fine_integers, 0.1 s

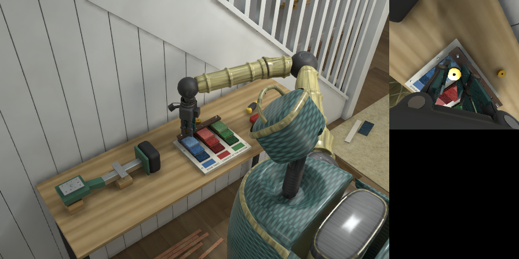R 672 -234 100, 0 0 -100, 42 -91 0, 24. Camera -238 686 1289, 51 -53 -68, -72 -69 1
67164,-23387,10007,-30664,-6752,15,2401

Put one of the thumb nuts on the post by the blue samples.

69102,-22420,9570,-30676,-6740,34,0
